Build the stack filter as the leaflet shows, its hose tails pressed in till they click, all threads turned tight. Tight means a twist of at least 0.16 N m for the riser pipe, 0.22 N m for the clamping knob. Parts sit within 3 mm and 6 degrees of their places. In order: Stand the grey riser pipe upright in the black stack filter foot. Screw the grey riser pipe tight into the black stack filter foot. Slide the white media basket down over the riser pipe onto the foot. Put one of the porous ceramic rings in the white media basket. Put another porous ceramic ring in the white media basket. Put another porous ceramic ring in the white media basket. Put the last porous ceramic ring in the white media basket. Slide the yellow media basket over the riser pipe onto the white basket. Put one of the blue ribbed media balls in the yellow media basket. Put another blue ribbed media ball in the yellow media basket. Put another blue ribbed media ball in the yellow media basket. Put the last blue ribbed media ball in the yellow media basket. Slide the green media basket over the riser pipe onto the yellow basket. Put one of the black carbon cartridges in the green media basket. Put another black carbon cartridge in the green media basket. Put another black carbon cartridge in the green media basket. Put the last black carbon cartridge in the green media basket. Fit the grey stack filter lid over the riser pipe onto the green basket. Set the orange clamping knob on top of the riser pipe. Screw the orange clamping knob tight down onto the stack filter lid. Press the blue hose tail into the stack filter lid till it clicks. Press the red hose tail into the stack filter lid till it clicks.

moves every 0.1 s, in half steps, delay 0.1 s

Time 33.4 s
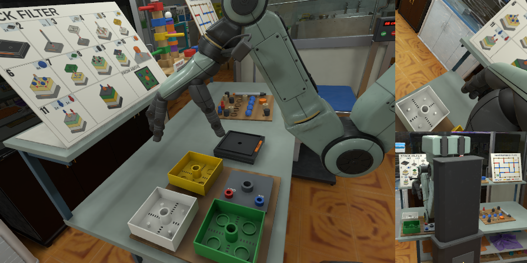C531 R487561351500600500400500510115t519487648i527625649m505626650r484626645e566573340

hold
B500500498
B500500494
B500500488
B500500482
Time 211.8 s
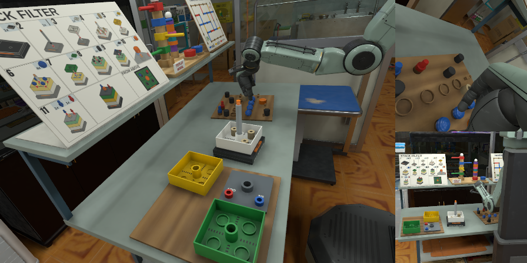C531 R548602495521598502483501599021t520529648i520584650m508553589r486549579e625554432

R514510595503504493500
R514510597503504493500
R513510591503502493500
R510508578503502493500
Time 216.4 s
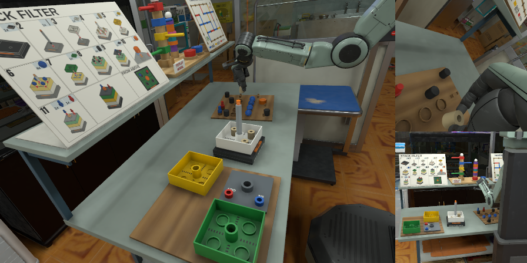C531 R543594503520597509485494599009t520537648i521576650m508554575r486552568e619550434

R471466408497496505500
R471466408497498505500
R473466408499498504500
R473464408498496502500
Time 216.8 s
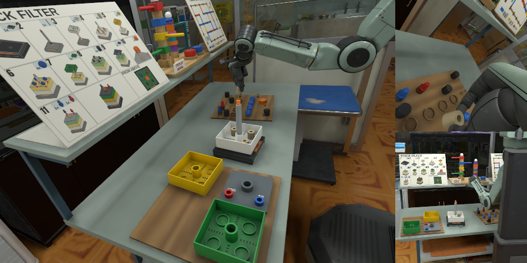C531 R537587485516598509483494598009t520537648i521576650m508554575r486552568e618551428

R471464408496496503500
R471466408497498505500
R471466408499498504500
R471466408499496504500
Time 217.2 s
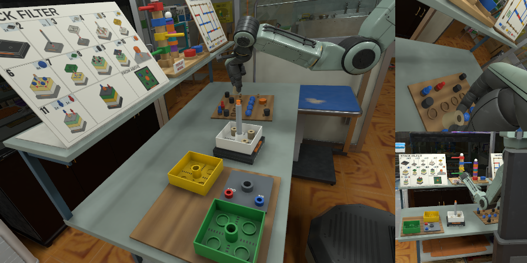C531 R530579465513599509481493598009t520537648i521576650m508554575r486552568e615550421

R473464408497496505500
R473464410497496505500
R471464410499498504500
R471470408499498504500
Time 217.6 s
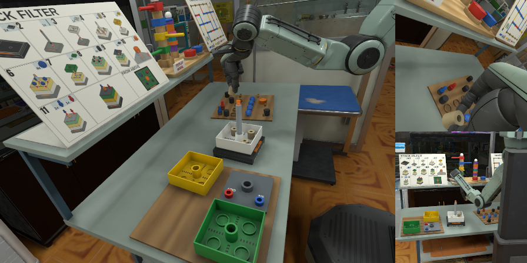C531 R524572445508599509478493597009t520537648i521576650m508554575r486552568e611547413

R471476408496496503500
R474494415
R477514429498498498500
R482542444499498494500
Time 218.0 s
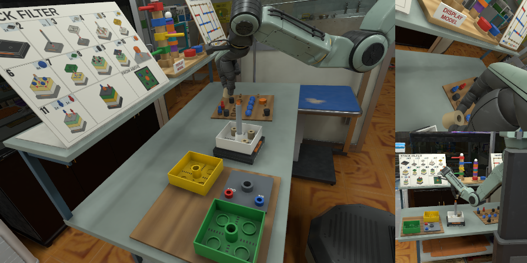C531 R517568423506599508477494597009t520537648i521576650m508554575r486552568e604541403

R486562462498498490500
R490572480498498490500
R496576491498498490500
R498576498498500490500
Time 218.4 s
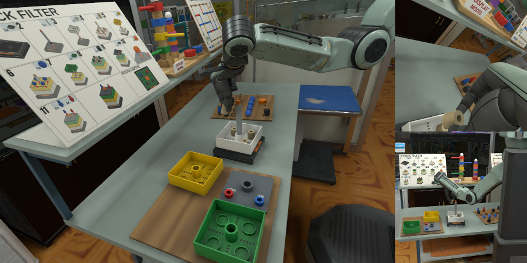C531 R514579416513599508475496597009t520537648i521576650m508554575r486552568e602539401

R498574500498500490500
R498570500498500492500
R500564500498500492500
R500546500499500494500
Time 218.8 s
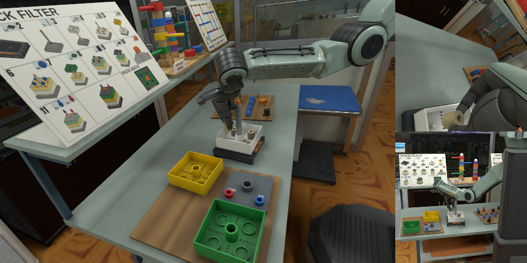C531 R514598416521597507475499597009t520537648i521576650m508554575r486552568e598535400

R500528500
R500512500
hold
R500500500
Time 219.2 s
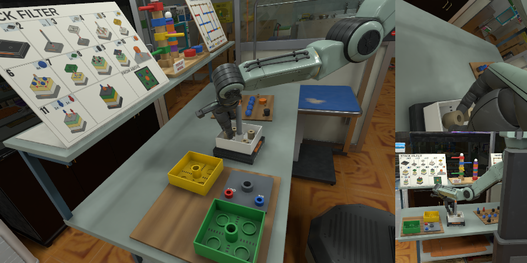C531 R514603416524597506475500597009t520537648i521576650m508554575r486552568e596534400

hold
hold
R498506502
R498514502
R500516500
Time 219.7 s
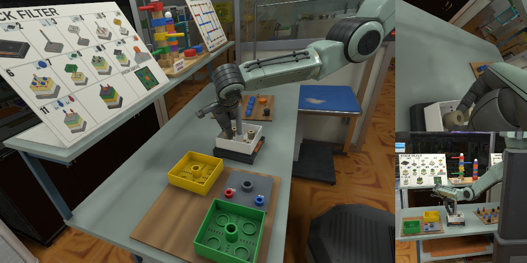C531 R514604416523597506475500597009t520537648i521576650m508554575r486552568e596534400

R500514500
hold
hold
Rt500504499i501495499
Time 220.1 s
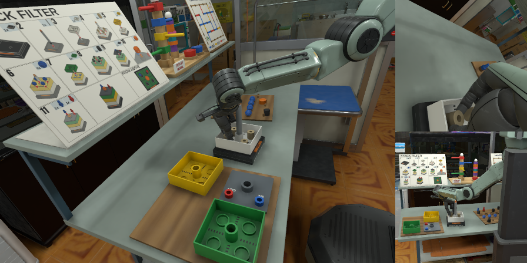C531 R514606416523597506475499597009t520537648i521576650m508554575r486552568e596533400

Rt500501500i500498500
Rt500499500i500501500
hold
Ri500501500
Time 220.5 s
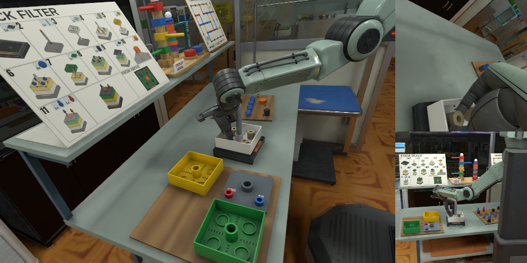C531 R514606416523597507475499597011t520535648i521576650m508554575r486552568e596533400

Rt500499500i500502500
Ri499503500
Rt500498500
Ri499504500
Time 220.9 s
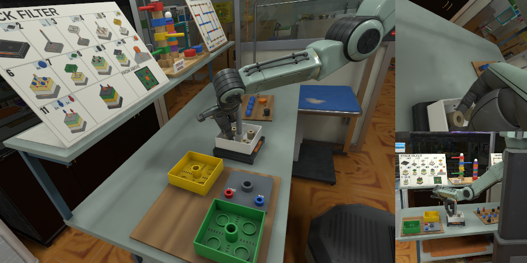C531 R514606416523597507475499597012t520535648i521577649m508554575r486552568e596533400

hold
Rt501498500i500504501
R498498502i499505501
R498490502
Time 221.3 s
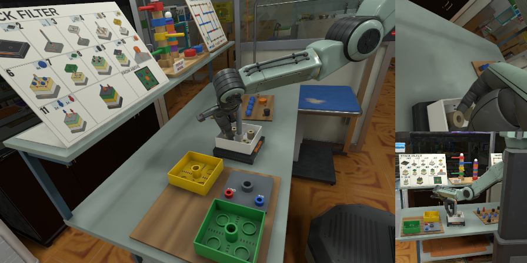C531 R514606416523597507475499597013t520534648i521578649m508554575r486552568e596533400

R500476500
R500460500i500499500m500500502r500499501
R500440498t499500500m500499507r500498506
R500424498500496500500i500499500m500500508r500497508
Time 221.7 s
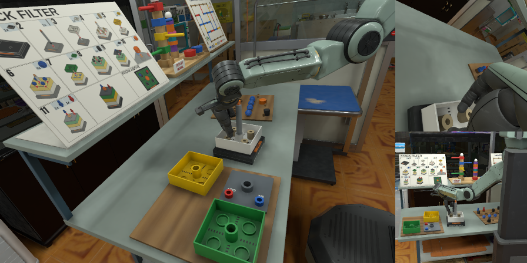C531 R514597416523597506475500597016t520532648i520581650m508553578r486550570e597535401

R499416494500492500500t499499501m500499508r500498508
R496414491498488500500m500501505r500499506
R492416483498480502500m500500503
R492424479499474504500m500500503r500500502
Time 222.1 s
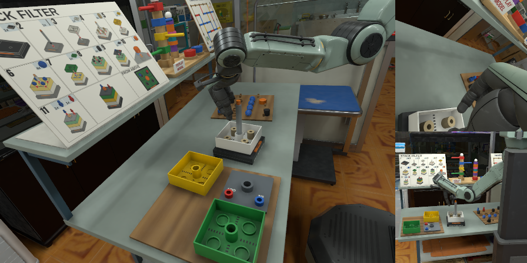C531 R513581415521598507468500595016t519531649i520581650m508553585r486548578e598536400

R493438475499472504500m500500503r500500501
R490450473497470507500
R488460474495468507500m500500502
R489466476495468505500
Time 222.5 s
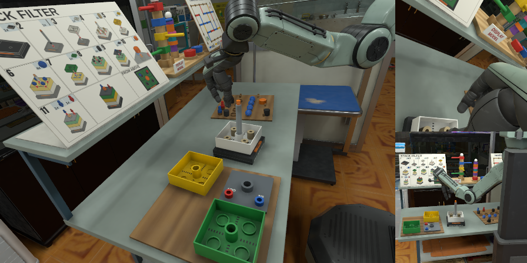C531 R511568409515598509448500585016t519531649i520581650m508553588r486548579e601538399

R491470477497472505500
R492476481497476505500
R495484487496484503500
R497490495498492500500
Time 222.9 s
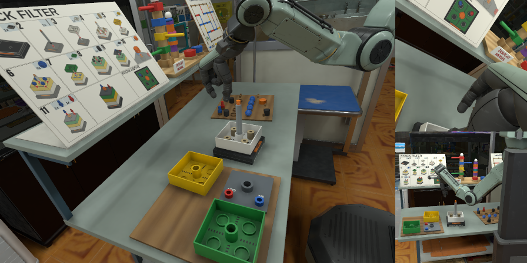C531 R508562405509599509431500573016t519531649i520581650m508552589r486548579e603540399

R497496496498496500500
hold
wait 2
Rt500498500i500504500m500500501
Rt500481502i500522499m499504512r500500507
